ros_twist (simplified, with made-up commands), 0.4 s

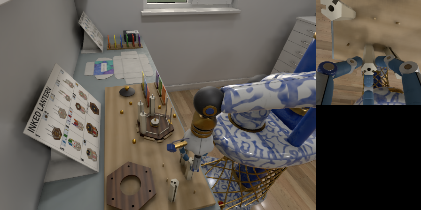R 391 187 126, 0 0 -100, -32 -95 0, 27, tips 0 -21 147, 20 11 146, -19 11 147. Base. Camera 584 487 639, -17 -75 -64, -98 19 3

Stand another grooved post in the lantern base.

twist: {linear: {x: 0.000, y: 0.001, z: -0.007}, angular: {x: 0.00, y: 0.00, z: 0.00}}
gripper: {position: 0.004}
thumb: {thumb_x: 0.000, thumb_y: 0.026, thumb_z: -0.014}
index: {index_x: -0.027, index_y: -0.017, index_z: -0.017}
middle: {middle_x: 0.029, middle_y: -0.017, middle_z: -0.019}
cmd_vel: {linear: {x: 0.000, y: 0.000}, angular: {z: 0.000}}
